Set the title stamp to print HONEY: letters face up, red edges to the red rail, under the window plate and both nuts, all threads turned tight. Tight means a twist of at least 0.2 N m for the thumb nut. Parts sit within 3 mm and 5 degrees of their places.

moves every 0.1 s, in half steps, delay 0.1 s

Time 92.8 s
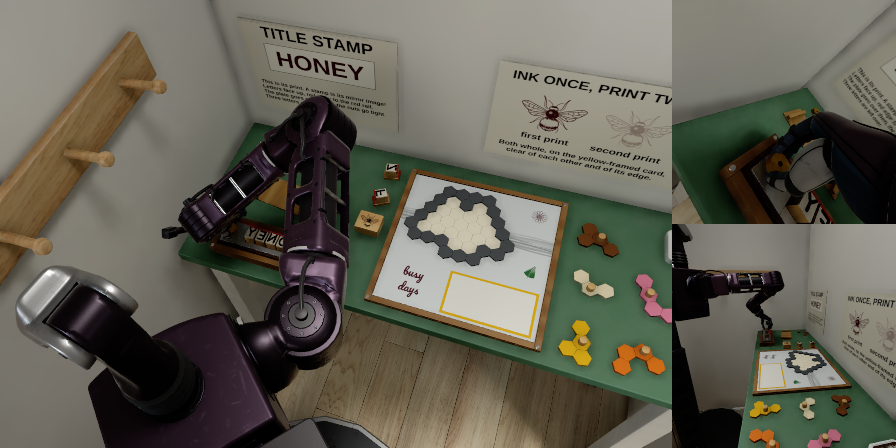C556 R422732410500600500503500600019t513523605i520554605m506556605r492536548l482535543e479655400

R501498497500496500500t500504499i500499499m500498499
R501498497500488500500t500499500i500501500m500501500l500500499e506486499
R501498497500470500500t500497500i500503500m500503500
R499498498500448500500t500496500i500505500m500505500e536478495
R499498498500422500500t499496500m500504500e573502490
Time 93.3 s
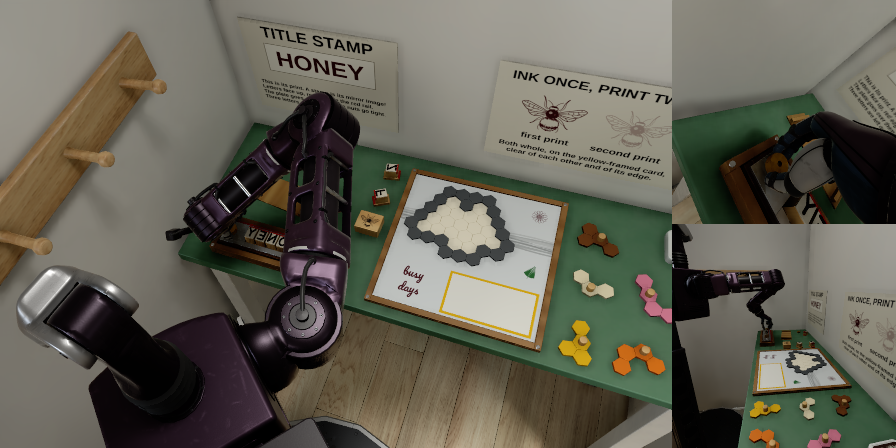C556 R422731410500600500490500600023t513521605i521556605m506557605r492536548l481535543e480654399

R500498496499400498500m500502500e605528482
R501500497499386498500i500502500r500500501l500500501e604534476
R502500499500378500500r500499504
R499498498501398502500i499501500r500499503l501498504
R496494498500428504500t500501500r500497504l501499503
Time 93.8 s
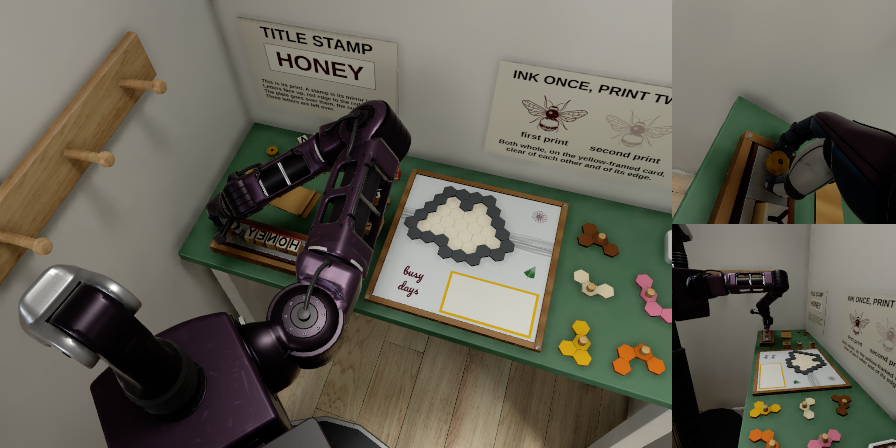C556 R422732409502600500418502557030t512518605i521560605m506560605r492535550l481535544e499656395

R496496498499454503500r500498503l501498505
R497498499498464501500
R499500498500466500500e463450504
R500498500500466500500r500501501e469464502
R498500501502464499500l500500501
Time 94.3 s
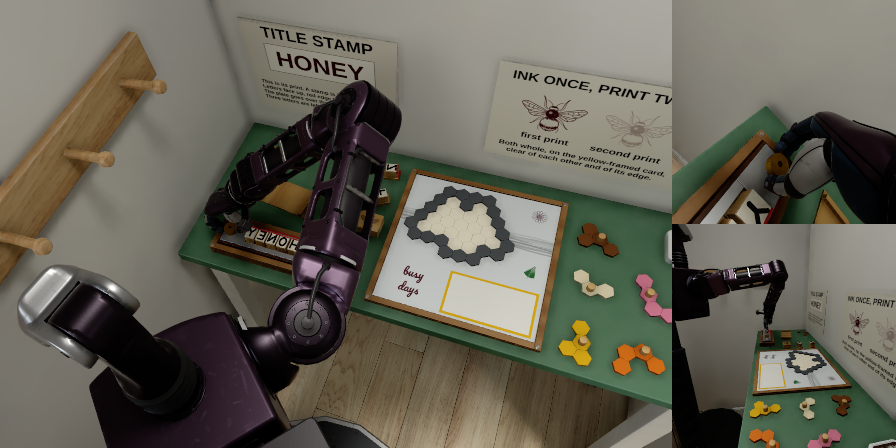C556 R422731409500600500402500522029t512519605i520560605m506560605r492533554l482533549e495646395

R497500499502456499500r500501501
R498500497499444498500r500500501
R502498496497434499500r500500501
R501498497498426501500
R498498497500408500500e467546510
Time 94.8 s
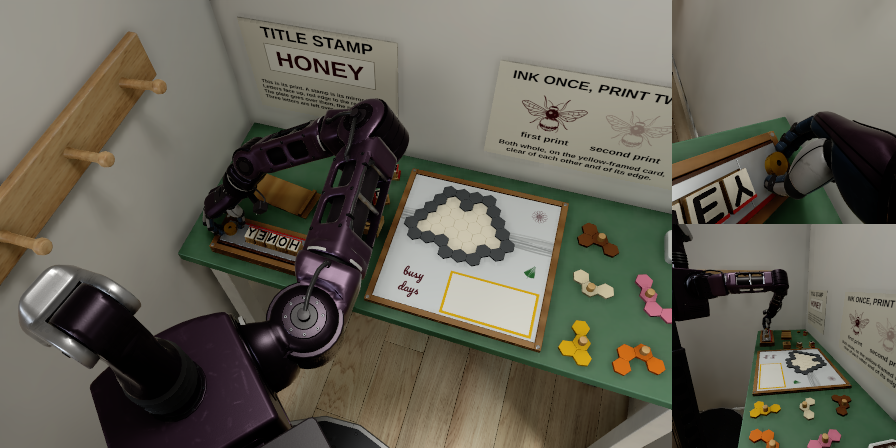C556 R422731410501600500402501479029t512519605i520560605m506560605r492533555l482533550e498655396

R498500497500392500500
R498498497500382500500e414526520
R498500497500384500500
R498500497500400500500e408500513
R499502498499422498500e420484506
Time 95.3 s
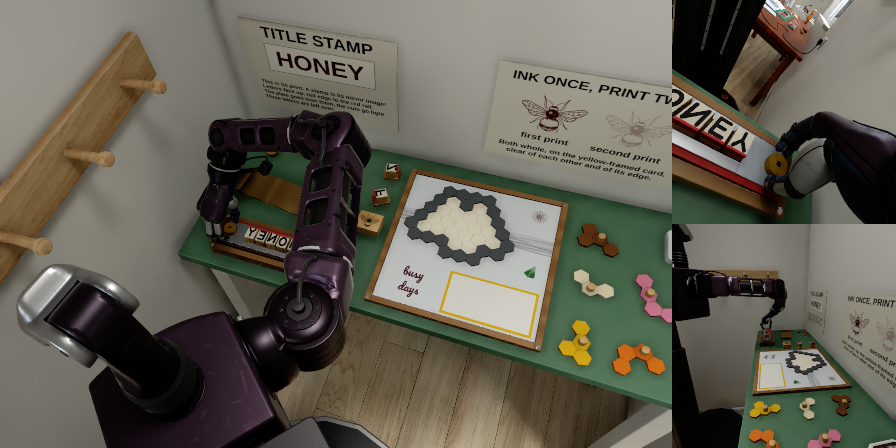C556 R422731409500600500455500411029t512519605i520560605m506560605r492533555l482533550e484664399

R500500500501456497500
hold
hold
hold
R499498498502504499500t500504500i500498500m500498500
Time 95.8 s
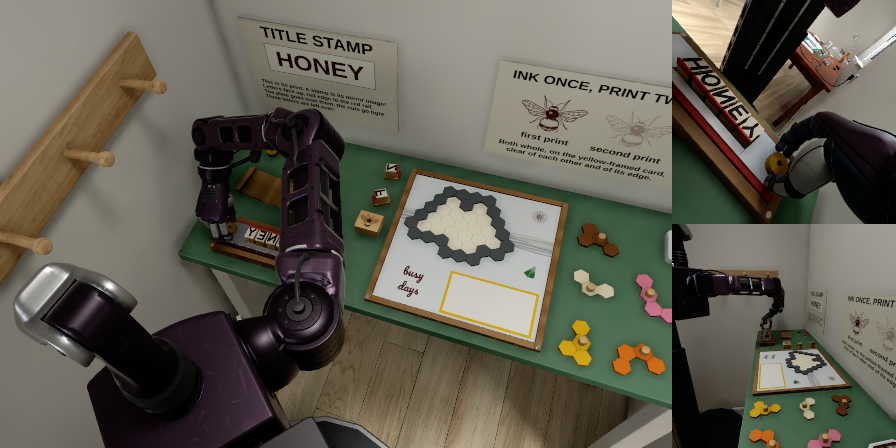C556 R422731410500600500480500402029t512519605i520560605m506560605r492533555l482533550e474662400

R498498497500510500500t500506500i500495500m500495500
R498498497500516500500t500506500
R501500497501524502500t500506500i500495500m500495500
R501500497501542502500t500500499i500495500m500495500
R501500497500564500500i501500500m500495500e555490498
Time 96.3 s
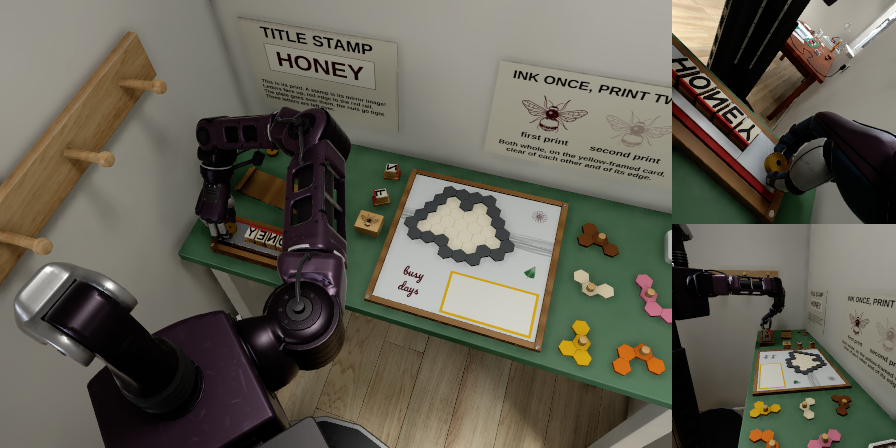C556 R422731410500600501468501405020t512523605i520556605m506555605r492533555l482533550e476662400

R501500497500588500500t502507498i500498499m499499499
R502500499502606499500t503514497i499498499m499498498r500501498l500500498
R502498499501616502500i499496499r500500497l501500498
R500496496501612502500m500496499
R497496495499586503500t502510498i499494499r500500498l501501498
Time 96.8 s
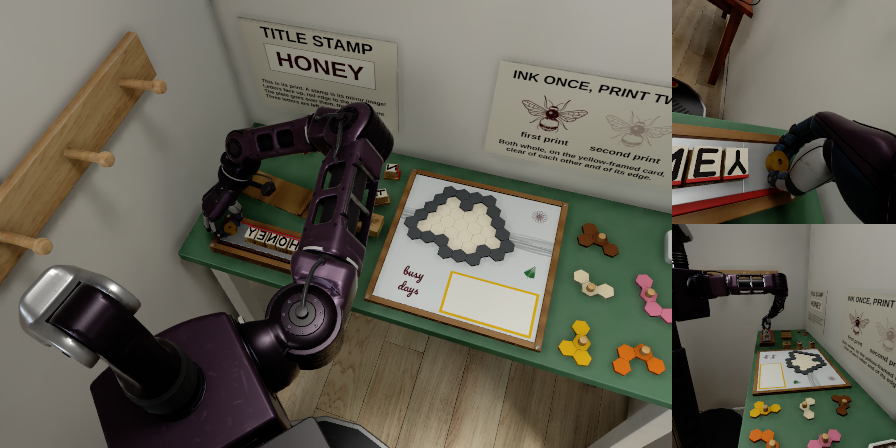C556 R422732410501600501410501457018t511525604i520556605m505555605r492534553l482533548e493658397

R497496495499558503500m500495498r500500498
R496498498501540502500i499494498r500500498l500500498
R496498498502534499500
R499498498502532499500t503511497r500500498l500500498e477454500
R501498497500532500500e483464499
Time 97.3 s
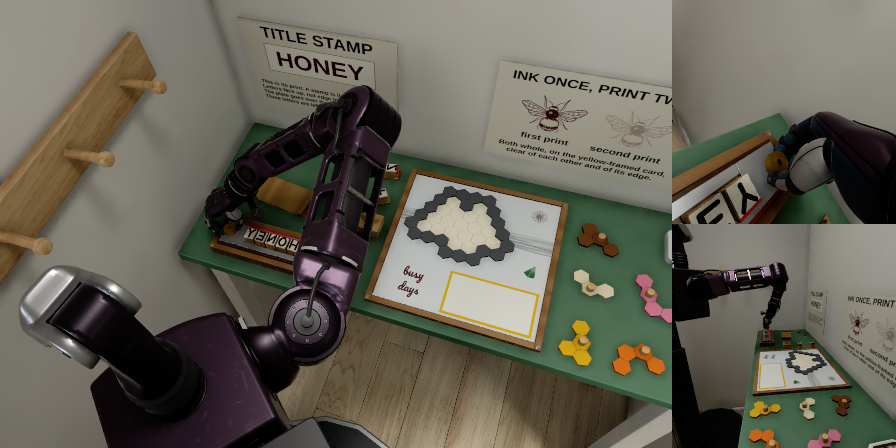C556 R422732410501600501400501500018t511524605i520555605m505554605r492533551l482533546e495649396

R500498496498532501500e499488498
R499498494498540501500t502510498r500501498l500501498
R498498497500550500500
R499498498503556501500
R500498500503558501500
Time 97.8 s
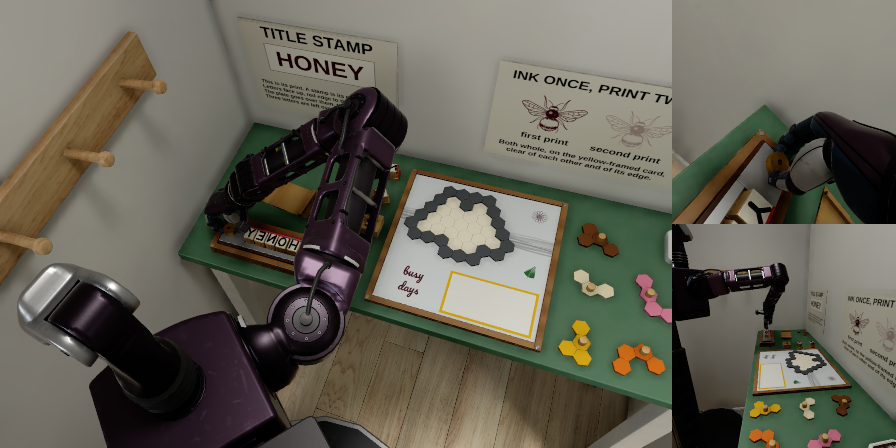C556 R422732409501600500406501533018t511524605i520555605m505555605r492534548l482534543e498649395

R499498498502574499500t504510498r499501499l500501499
R499498498500596500500e485544509
R499498498501612502500
R497498499501618502500e423516522
R497498499503608501500
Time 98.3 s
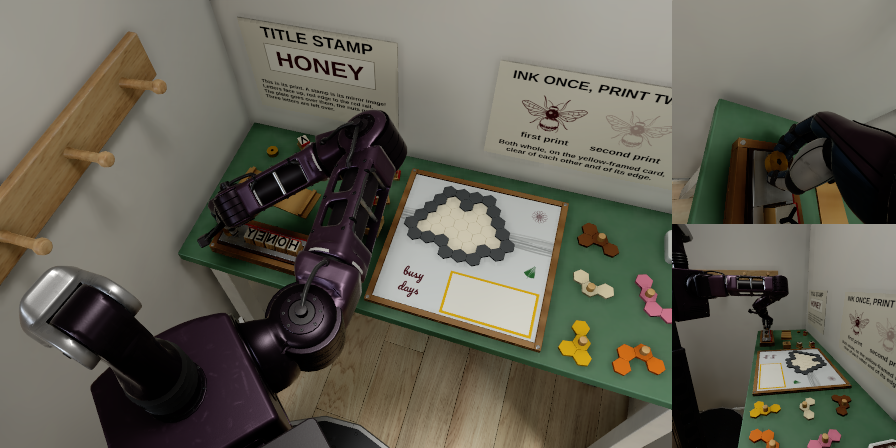C556 R422732409500600500451500587018t512524605i520556605m505555605r491535547l482535542e498661396

R497498499502590499500
R499498498502560499500e418446511
R500498500501530497500
hold
hold
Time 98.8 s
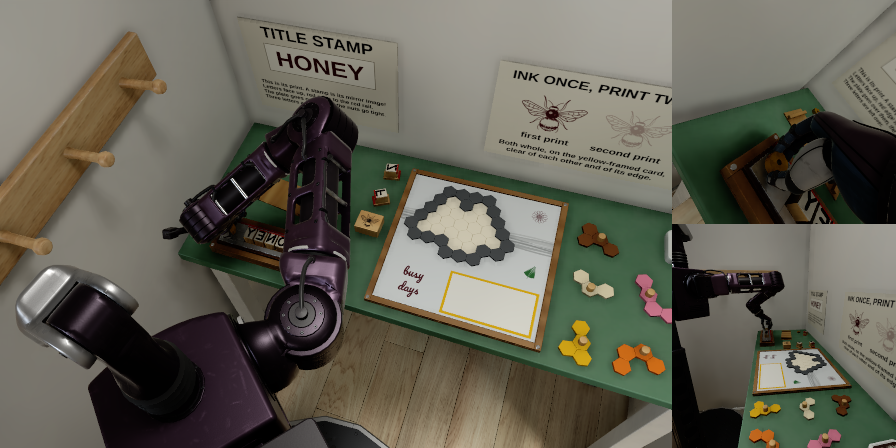C556 R422732409500600500503500600018t511524605i520555605m505554605r491535547l482535542e479656400

R500496500502492499500t503510497m500497499r500501500e502488499
R500496500502482499500t501505499i500498500m500499500e511482498
R499496498500460500500t499500500i500501500m500501500r500499500
R499498498499440498500t499498500i500503500m500503500r500499500
R499498498499414498500t499496500i500505500m500505500e585512487
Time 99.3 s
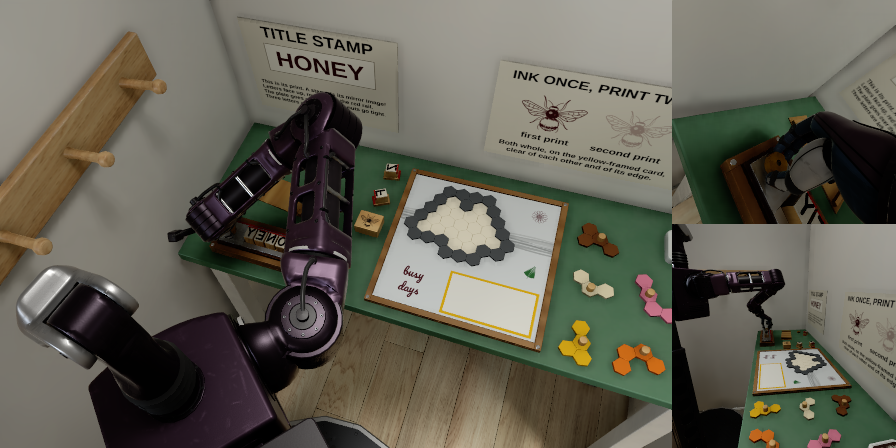C556 R422731410500600500485500599020t512523605i520556605m505555605r491535547l482535542e481653399

R501500497499394498500t500493499i500506500m500506500r500500502l500499501e603532478
R503500498500382500500t501495499i500502500r500499503l500498504e594522475
R503500498500384500500t501498499m500501500r500499506l500499503
R499496498501410502500t501501500l501499505
R496496498499442503500
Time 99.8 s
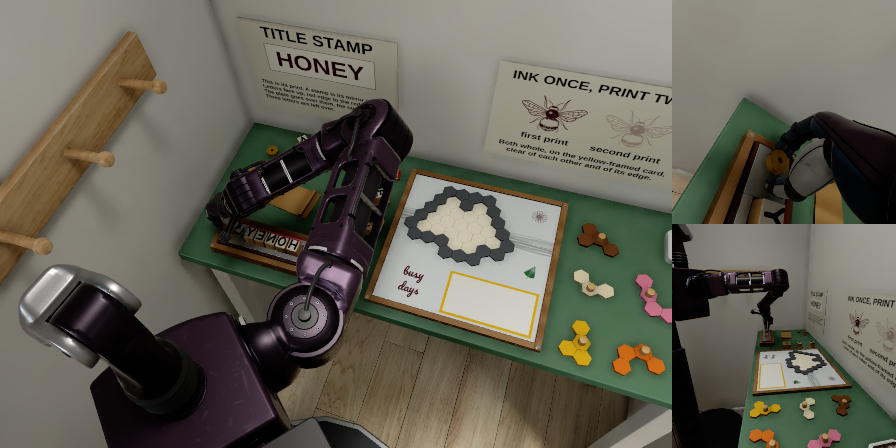C556 R422732409501600501415501552031t512517604i520561605m505561605r492534551l481534546e499655395

R496498498498460501500r500500502l501499503
R499500498498464501500r500500502l500499502
R500500500500466500500l500500502e464456502
R501498502502466499500e478478502
R498500501502462499500r500500501
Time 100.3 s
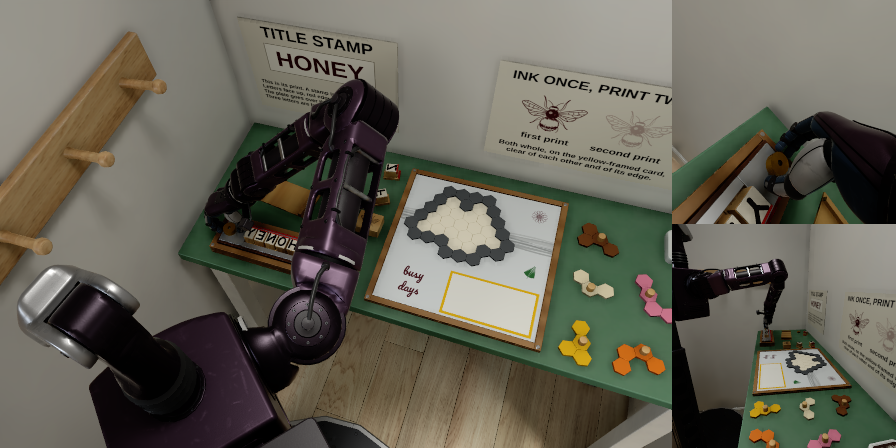C556 R422731409500600500402500520029t512518605i520560605m505560605r492534555l482533550e495645395

R499500498500450500500
R500500496497438499500
R502498496500432500500
R498498497500416500500
R498500497500398500500e451540515
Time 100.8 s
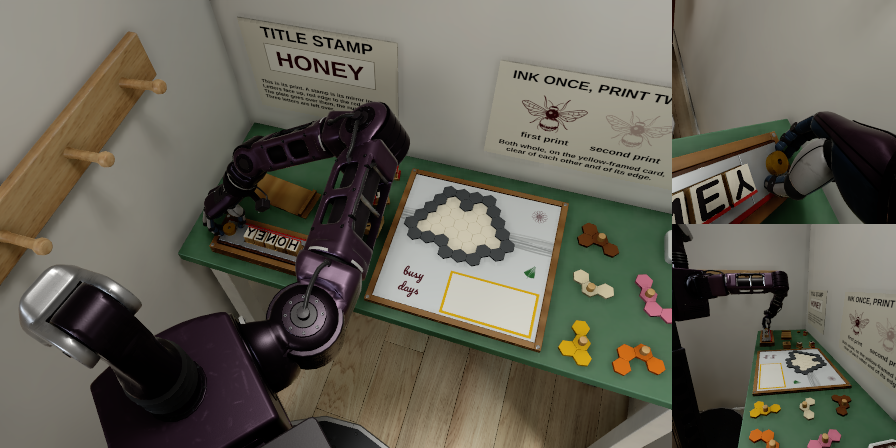C556 R422731410501600501403501474029t512518605i520560605m505560605r492534555l482533550e498657396

R498500497500384500500
R498498497500380500500e405514519
R498500497499392498500
R497500499499408498500e412494508
R499502498501440497500
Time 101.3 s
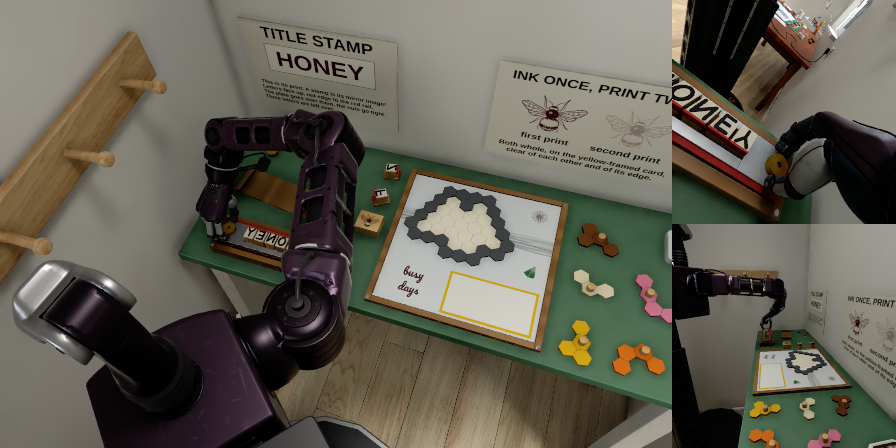C556 R422731410500600500455500411029t512518605i520560605m505560605r492534555l482533550e482664399

R500498500
hold
hold
hold
R499500498500502500500t500505500i500495500m500496500
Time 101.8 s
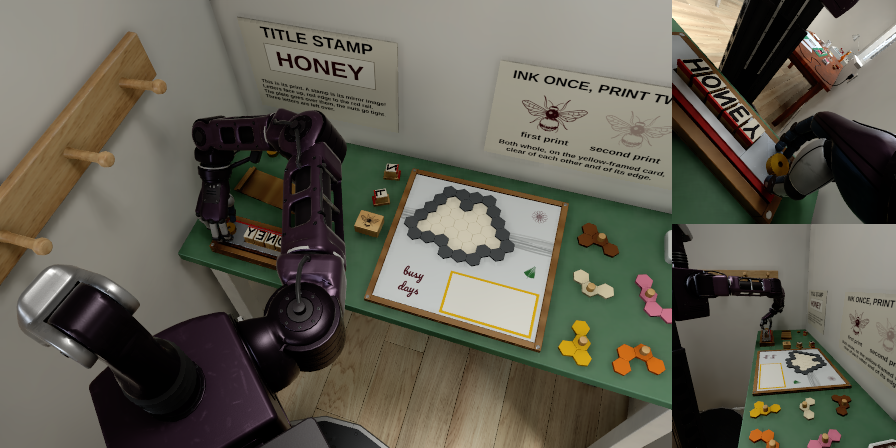C556 R422731410500600500480500402029t512518605i520560605m505560605r492534555l482533550e474663400

R499500498500508500500
R501498497501516502500t500505500m500496500
R501498497503524501500t500505500i500495500m500495500e523492500
R501498497502542499500t500500499i500495500
R499498498500562500500t500499500i500495500m501500500
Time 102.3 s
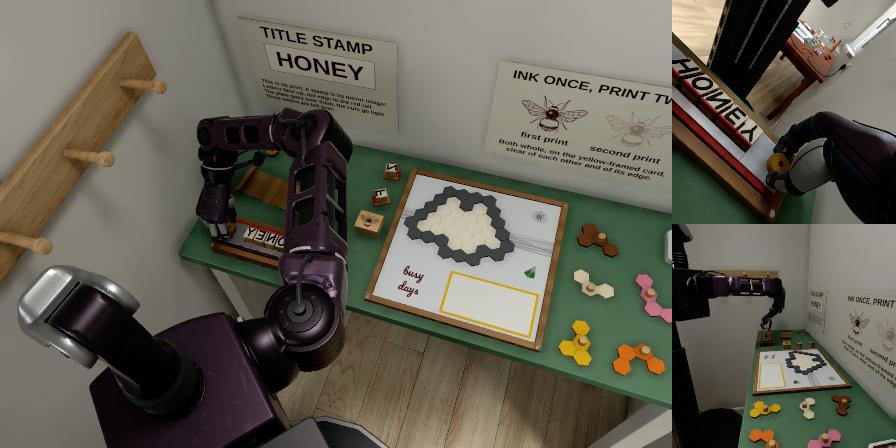C556 R422732410500600501468501405020t512523605i520555605m505556606r492534555l482533550e477663400

R499500498500588500500t501505499i499499500m500498499e574484491
R500500500501606502500t502511498i499499499m500496498r500500498l500500498
R500500500501616502500t501511497i499497498m499494498l501500498
R500500500501612502500t501509498i499495498r500500497
R497498499501588502500t500508498l501500498
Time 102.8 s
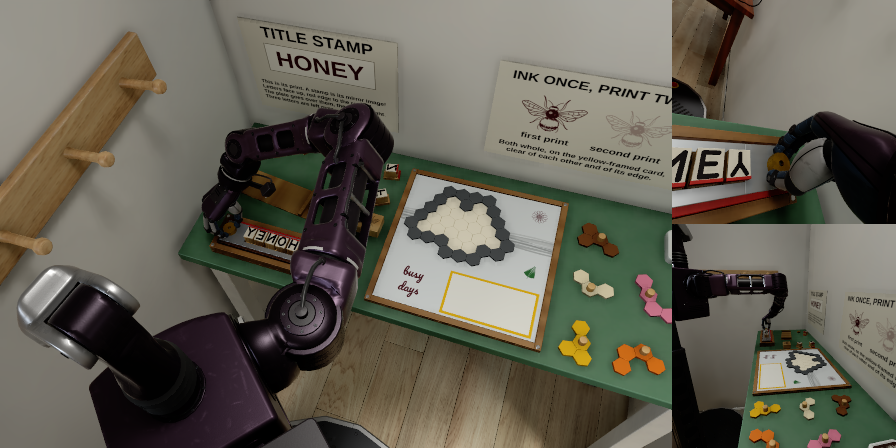C556 R422732409501600501410501456018t513525604i520554605m505557606r492534554l482533549e493659397

R497498499501558502500r500500498
R497498499501538502500m500494498r500500498l500500498
R498498501501532502500
R500500500500532500500t499508498r500500498l500500498e477456500
R500500500500534500500e478460499
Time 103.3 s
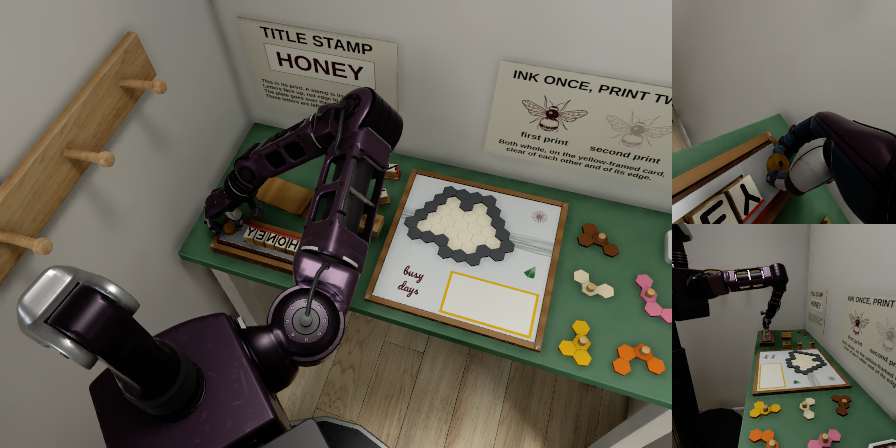C556 R422732409500600501400500500018t513524604i520554605m505556605r492533551l482533546e496649396

R501498497500534500500r500500498l500501498e496482498
R501500497500538500500
R500500500500546500500
R501500502500554500500i499496499r500501499l500501499
R501498502502558499500
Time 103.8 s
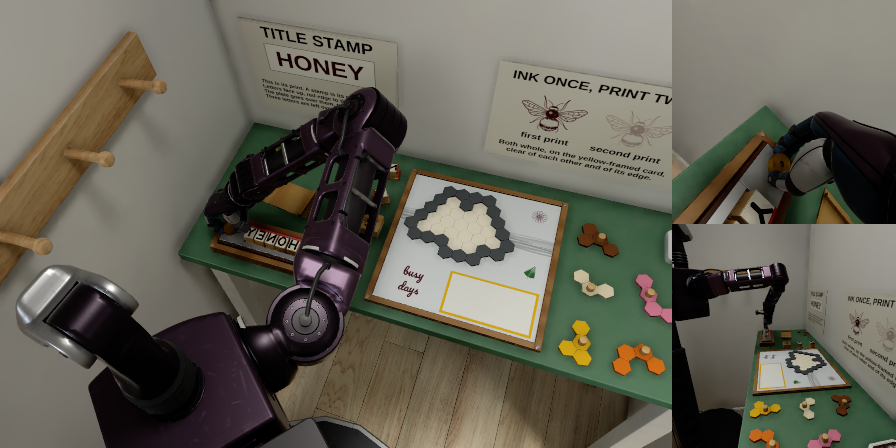C556 R422732409500600500405501532018t511524604i520554605m505557606r492533549l482534544e498649395

R500500500502572499500
R501500502503594501500e486546508
R501500502501612502500r500501499l500500499
R500498500501618502500e423516522
R500498500500608500500e408490524
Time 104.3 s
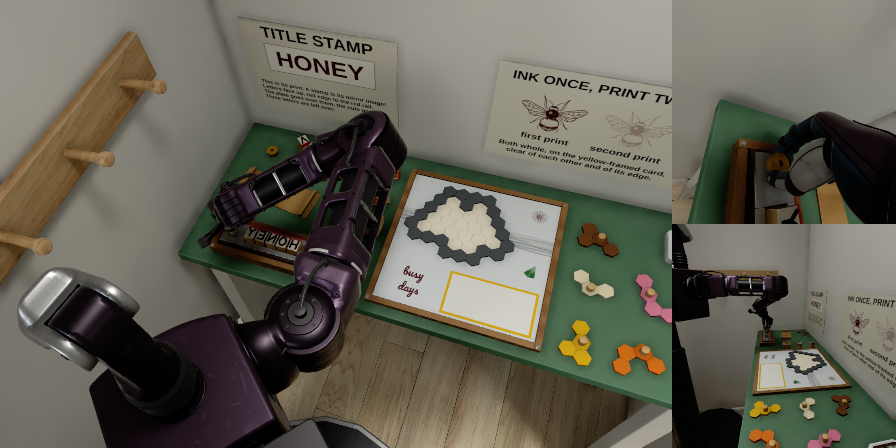C556 R422732409500600500450500587018t513524604i520554605m505557605r492535548l482535543e498662396

R500498500502590499500
R500498500502560499500
R502498499502532499500e449462504
hold
hold
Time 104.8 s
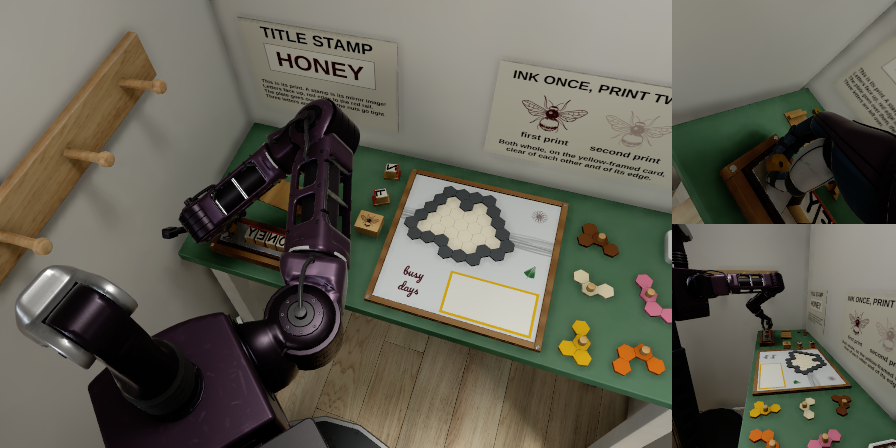C556 R421732410500600501504499600018t512523605i520553605m505556605r492535547l482535543e480657400

hold
R502498499500490500500t499507499i500498500m500497499r500501500e506490499
R501498497500480500500t500502500i500499500m500499500r500501500e511482498
R501496497500460500500t500499500i500501500m500501500r500499500
R501498497499438498500t500497500i500504500m500504500r500499500
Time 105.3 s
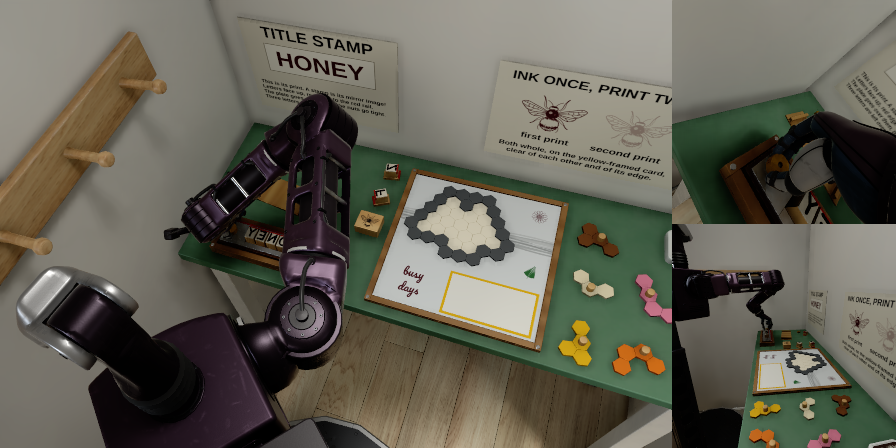C556 R422732410500600501496499600019t513523605i520554606m505556606r492536547l482535543e479654400

R501500497499410498500t499496500i500505500m500505500e587516486
R501500497499390498500i500504500m500503500e608532478
R501500497500380500500
R501498497501382502500i500501500r500500503l500500502
R496496498502408503500i500501500r500499503l500499502
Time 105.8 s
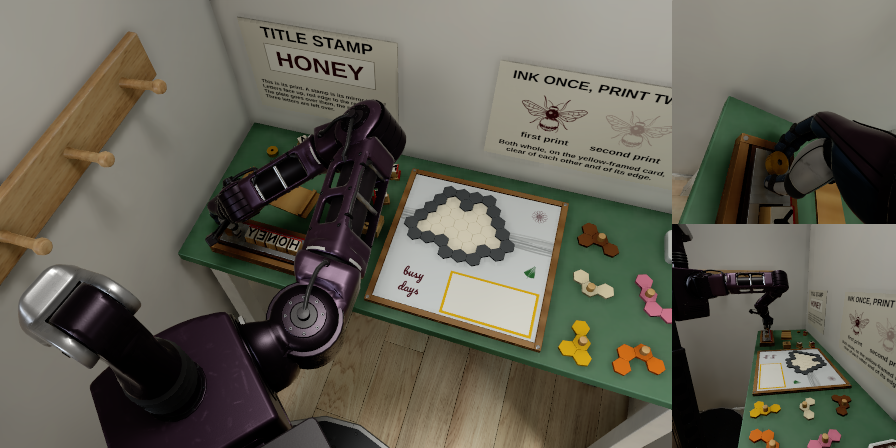C556 R422732410502600500426501567028t512519605i520559605m505560605r492535547l482535543e497656396

R496494498500440504500i500501500l501498505
R496496498499458503500i500501500r500499505l500499503
R498498497498464501500e473456502
R499498498500464500500l500500501e469462502
R500500500502466499500r500500502l501500503e480482502
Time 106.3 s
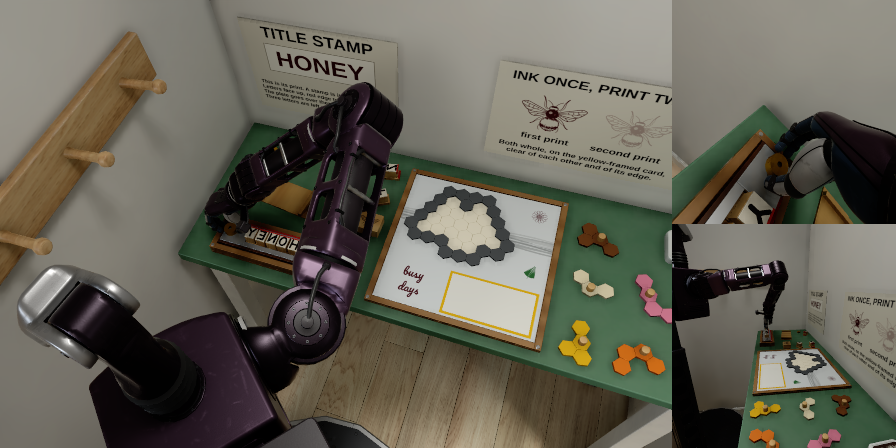C556 R422732409500600500403500526029t512518605i520560605m505560605r492533554l481533547e496647395

R498500501502464499500
R499500498500452500500
R500498496499440498500l500500501
R502498496500432500500
R498498497500418500500
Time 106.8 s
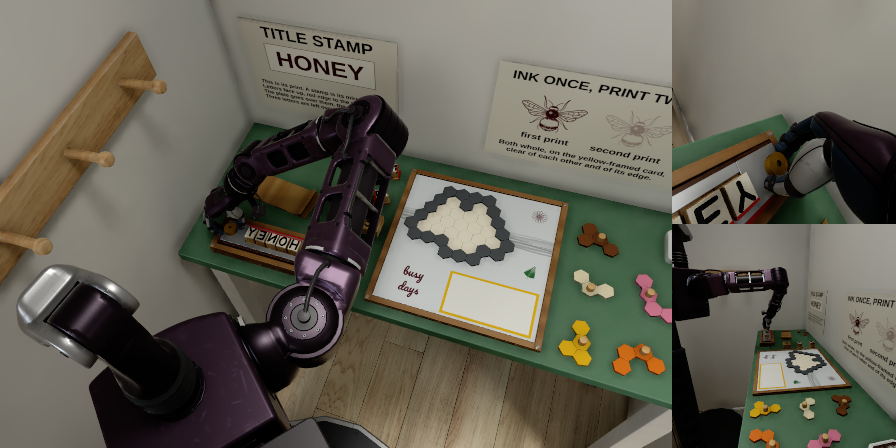C556 R422732410501600501401501487029t512518605i520560605m505560605r492533555l482533550e498653396

R498500497498400501500e457548514
R496498498498386501500
R499498498500380500500e409520519
R499498498500390500500e402504516
R498500497502408499500e413490510
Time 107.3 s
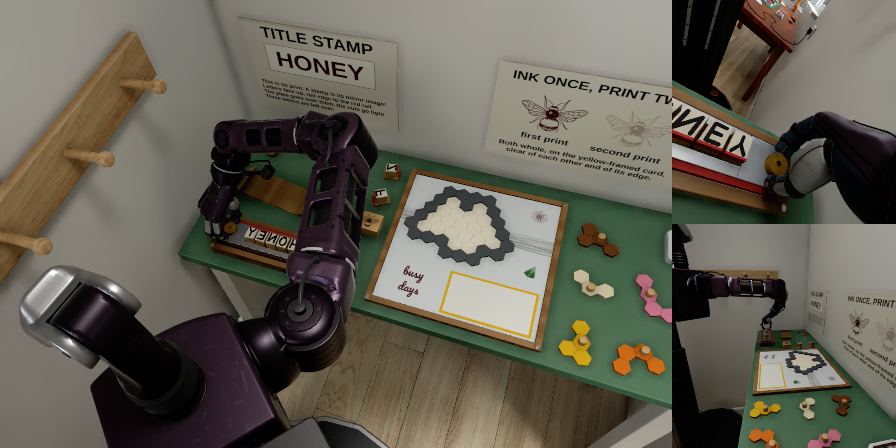C556 R422731410500600500447500415029t512518605i520560605m505560605r492533555l482533550e487664399

R498502497502438499500
R502500499502468496500
R502500499
hold
hold
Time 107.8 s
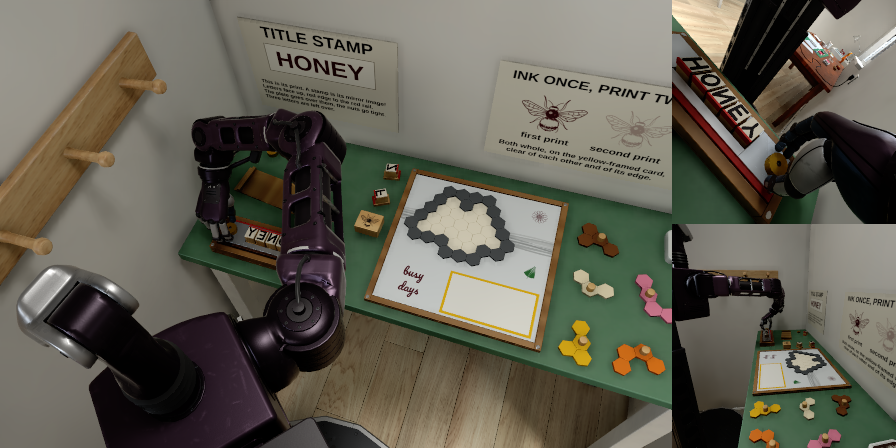C556 R422732410500600500480500402029t512518605i520560605m505560605r492533555l482533550e474663400

R499500498500506500500t500507500i500495500m500495500
R499500498501510502500
R501498497501516502500t500507500i500495500m500495500e514494501
R501498497500524500500t500502499i500494500m500494500
R501498497500542500500i500499500m500494500
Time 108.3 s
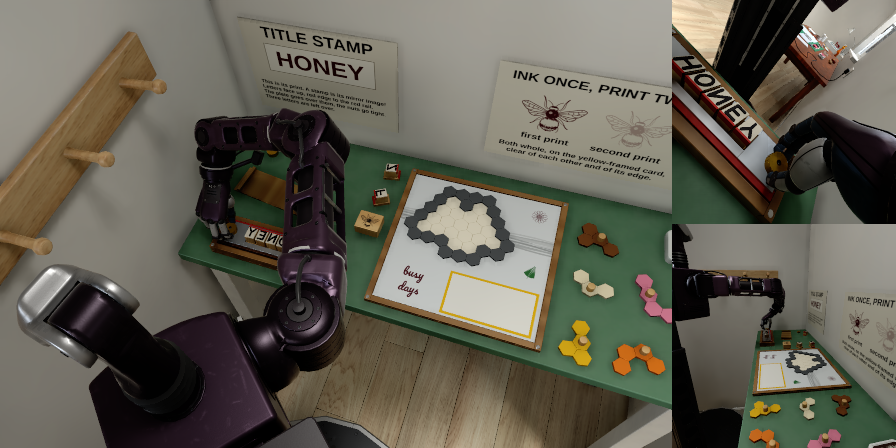C556 R422732410500600501475501403020t512523605i520556606m505556606r492533555l482533550e476663400

R499500498500562500500t502507498i499498499m500498499
R502498499500588500500t503513497i499497498m500498498r500501498l500500498e572482492
R502498499500606500500t503515497i499495499m500498498r500500497
R501498497501614502500t503513497i499495499m500496498l501500498
R500498496501612502500r500500498l501500498
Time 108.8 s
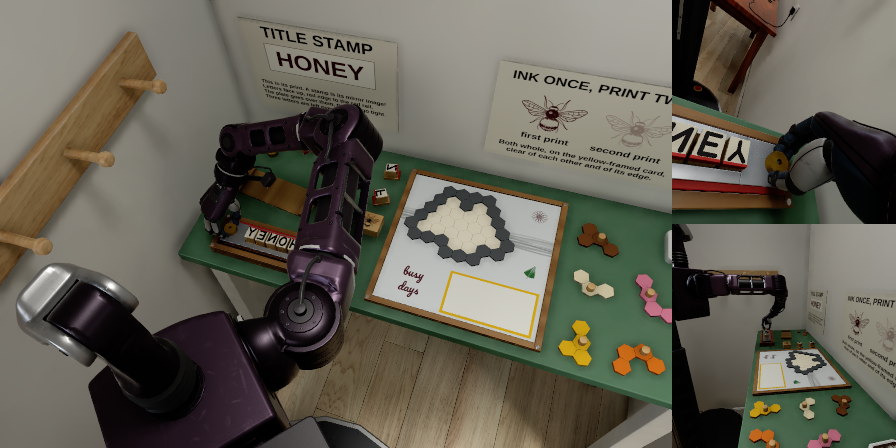C556 R422732410501600500420501440018t511525605i520556606m505555605r492534553l482533549e489660398

R497498495501586502500t503510497i499494498r500500498
R497498495499558503500r500500498l500500498
R498498497501538502500
R498498497500532500500t503511497r499500498l500500498
R499498498502532499500e478454499
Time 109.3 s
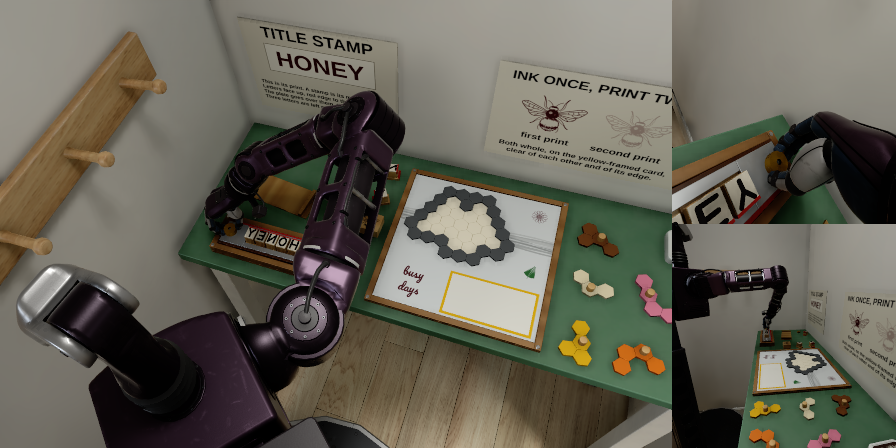C556 R422732410500600500400500494017t511524605i520555605m505554605r492533551l482533546e497651396

R499498498500532500500e478460499
R500498496500534500500r500501498l500501498e492480498
R499498494498538501500
R498498497500548500500
R499498498500556500500
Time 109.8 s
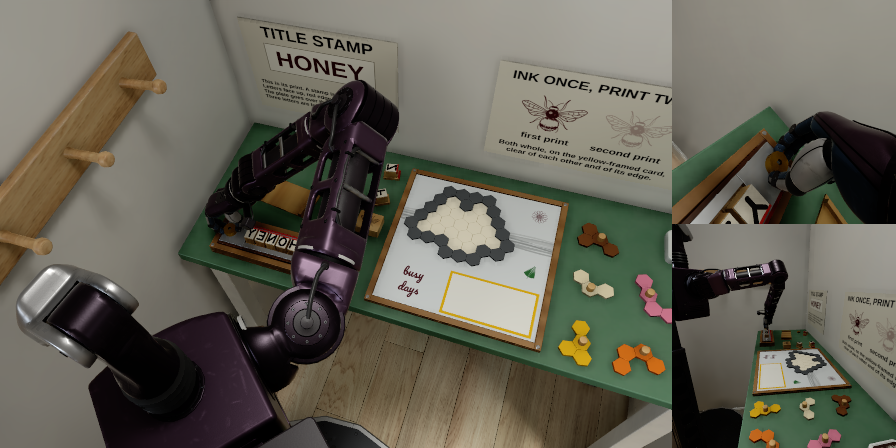C556 R422732409500600500403500523017t510524604i520555605m505554605r492534548l482534544e495646395

R499498498503560501500t505511498r500501499l500501499
R499498498502572499500
R497498499500594500500
R497498499501612502500e454534516
R497498499503618501500e425516523
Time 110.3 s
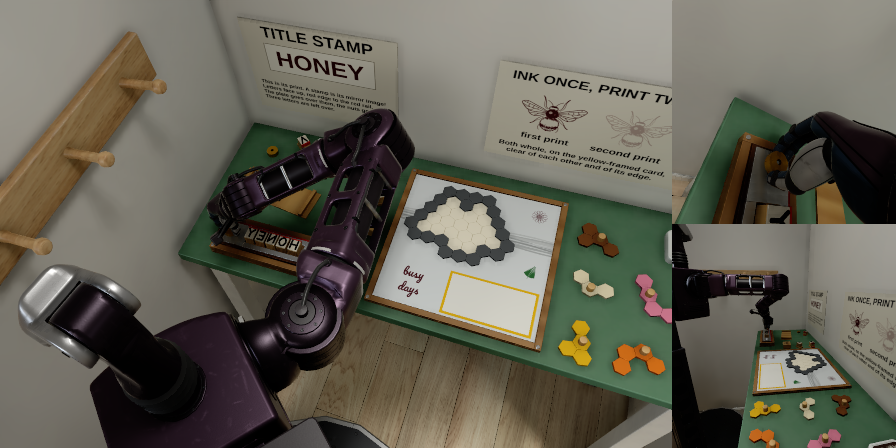C556 R422732409501600499434501575018t512524605i520555605m505554605r492535547l482535543e500660395

R497498499503608501500e408490524
R499498498502592499500
R499498498502562499500e420456510
R500498500501532497500
hold
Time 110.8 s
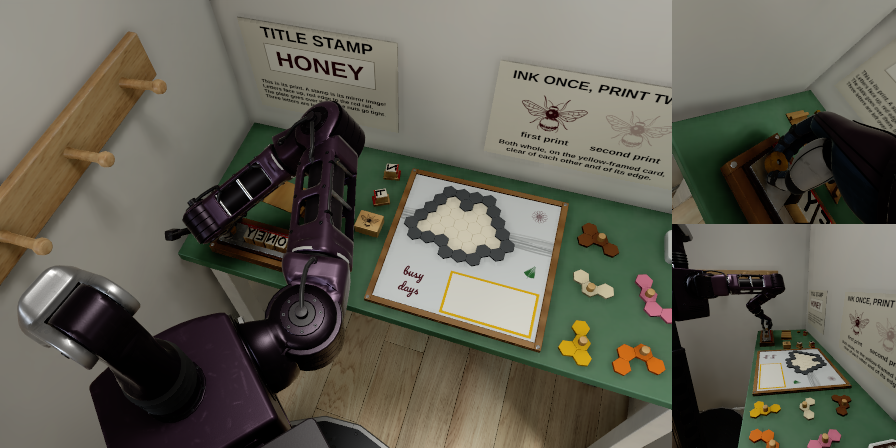C556 R422732409499600501501499600018t512524605i520555605m505554605r492535547l482535543e482658400

hold
hold
Rr500501500
R497498499500494500500t502505499i500498500m500498500e497490499
R499496498500482500500t500499500i500501500m500501500r500499500e508484498
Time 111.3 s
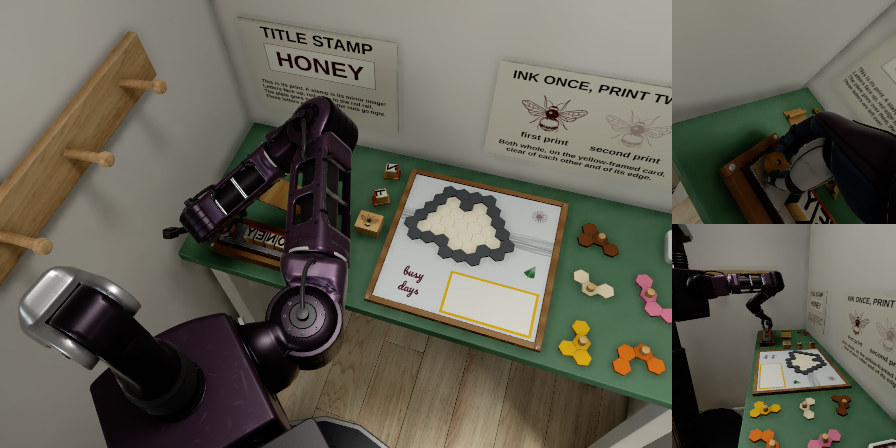C556 R422732410500600500503500600018t512524605i520555605m505554605r492536547l482535543e479656400

R499496498500462500500t500498500i500502500m500503500r500499500
R499498498500440500500t500496500i500504500m500505500
R499498498500414500500t500494500i500506500m500506500r500500502l500499502e582512486
R501500497500392500500t501496499i500504500m500504500r500499505e603526478
R502500496500382500500t501498499i500501500r500499504l500498505e599524474
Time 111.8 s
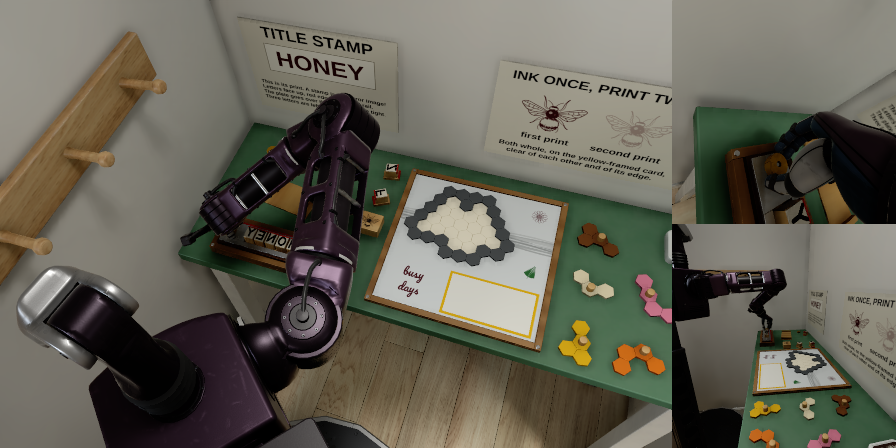C556 R421732410500600500457500590028t512519605i520560605m505560605r492535548l482535543e488654398

R502500496500384500500l500500503
R499498498501412502500t500501500r500501503l500500502
R496498500501440502500l500500501
R497498499498460501500r500500503l500500501
R499500498498464501500r500499503l501499503
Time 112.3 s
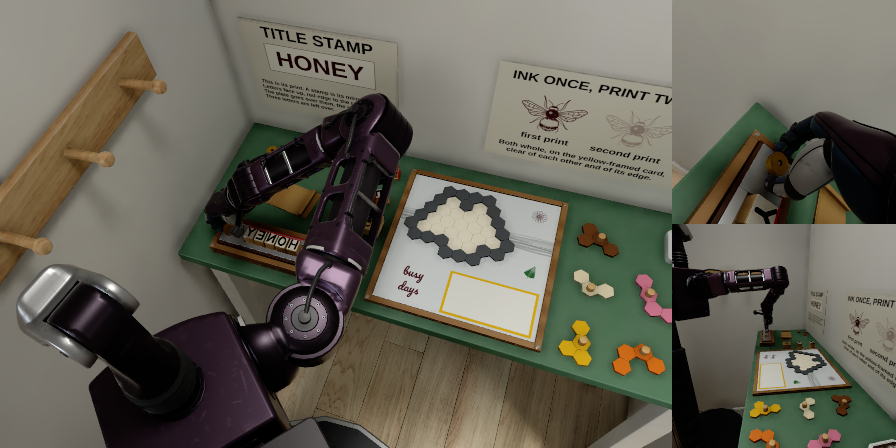C556 R422732409500600501407500537029t513518605i520560605m505561605r492535553l481534547e499652395

R502498499500468500500e464452502
R500498500502468499500e473472502
R498498501502466499500
R497500499502454499500
R500500496499440498500
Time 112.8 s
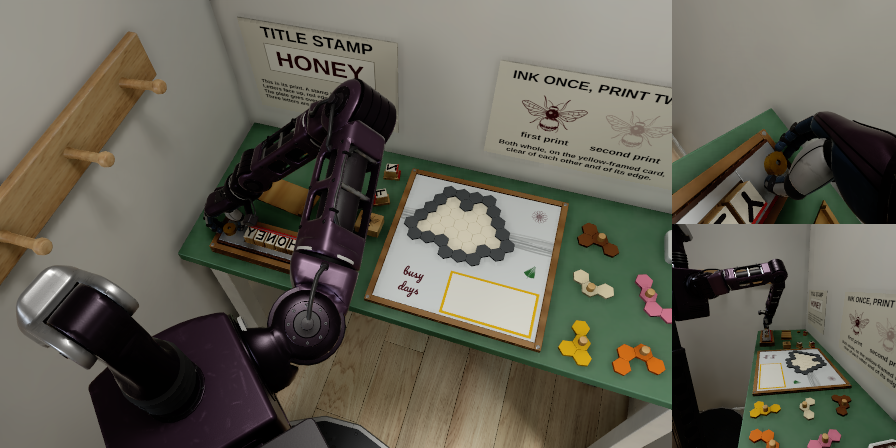C556 R422732410500600501400500509029t513519605i520560605m505561605r492533556l482533550e494645396

R502500496497432499500
R501498497498420501500
R498498497500402500500e457546514
R498498497500386500500
R498500497500380500500e407518520
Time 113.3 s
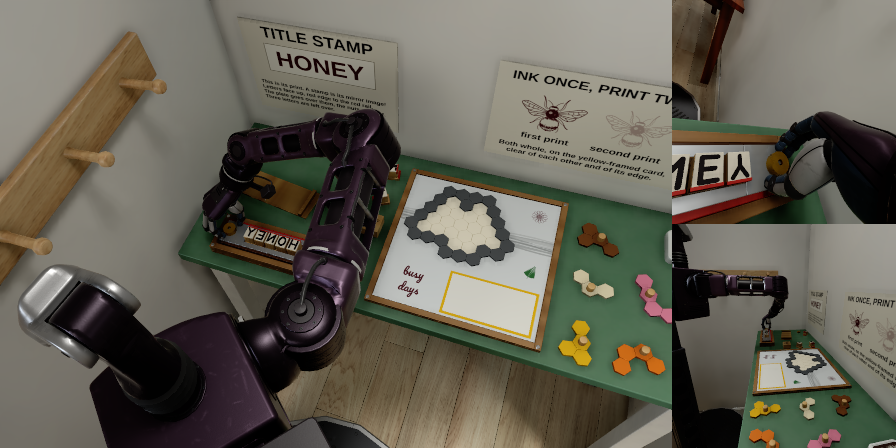C556 R422731410501600500416501445029t513519605i520560605m505561605r492533556l482533550e495661397

R498502497500388500500
R498500497500404500500e413498510
R499500498502434499500e436490505
R500498500502466499500
hold
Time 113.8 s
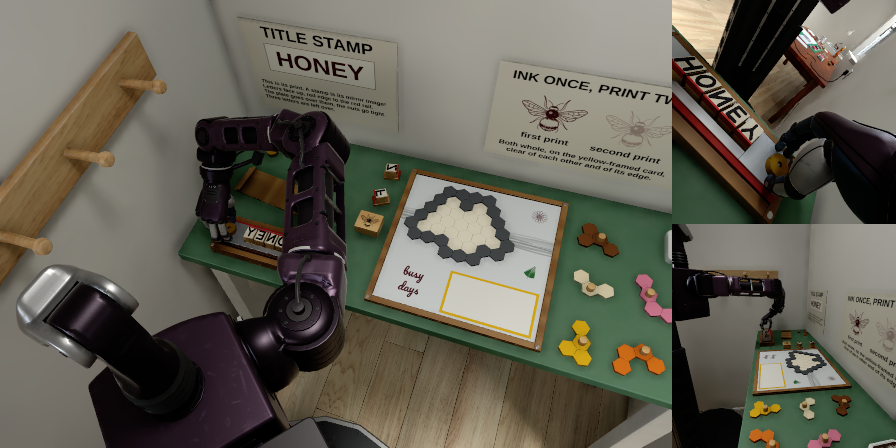C556 R421732410499600500478500402029t513519605i520560605m505561605r492533556l482533550e476664400

hold
hold
R499500498501504497500t500505500i500494500m500495500
R498500497501510497500
R500500496502516499500t500505500i500494500m500495500
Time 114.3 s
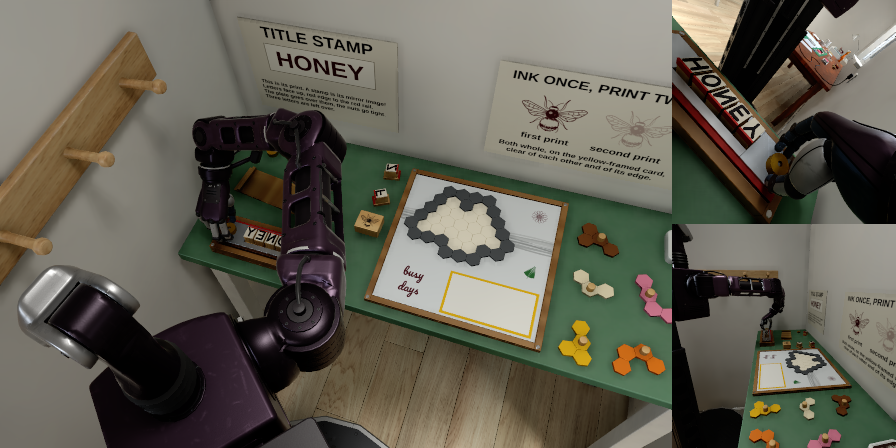C556 R422732410500600500478500402025t513521605i520558606m505559605r492533556l482533550e474663400

R501500497500524500500t500502500i500494500m500495500
R501500497500542500500t500500499i500494500m500495500e534492499
R499500498500562500500t500502499i499498499m500499499
R500500500503588501500t501507498i499498499m500497498r500500499l500500499
R501500502503606501500t501512498i499497499m500496498r500500497l500500498
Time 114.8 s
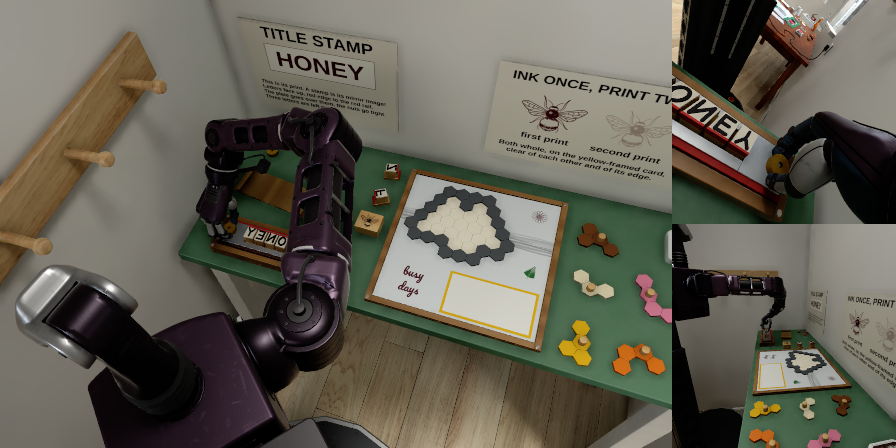C556 R422732409501600500447501415020t512521604i520553606m505555606r492533556l482533550e481662400

R500498500501616502500t501510498i499496499
R500498500501614502500m499494498l501500498
R499498498501588502500t501507498i499494498r500500498l501500498
R499498498501558502500r500500498
R498498501501538502500r500500498l500500498e498458497
